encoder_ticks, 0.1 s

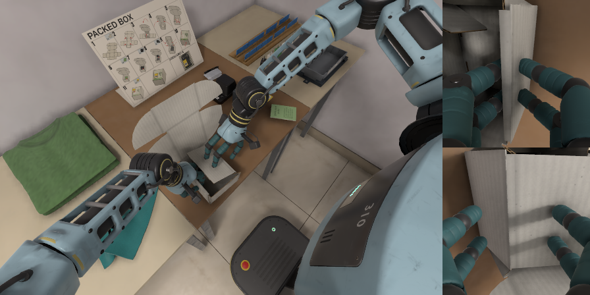R joints 111 30 -132 111 -65 27 153, 426 -15 100, 4 50 -87, 6 86 50, 67, tips 19 -41 131, 19 42 131, -19 42 131, -19 -41 131. L joints 106 39 -128 108 -72 43 141, 433 96 71, -2 -33 -94, 6 94 -33, 2, tips 18 9 129, 19 -10 131, -19 -11 131, -19 8 130. Torso joints 700. Base. Camera 209 185 654, 37 -35 -86, -71 -70 -2
3316,2386,545,3306,1306,2354,3786,67,19,-41,131,19,42,131,-19,42,131,-19,-41,131,3249,2493,586,3272,1228,2541,3652,2,18,9,129,19,-10,131,-19,-11,131,-19,8,130,700,0,0,2048

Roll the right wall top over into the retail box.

3317,2319,522,3273,1292,2362,3834,65,19,-41,131,19,41,131,-19,40,131,-19,-41,131,3244,2493,590,3266,1235,2542,3642,0,19,-10,119,19,26,106,-19,24,105,-19,-24,108,699,0,0,2048
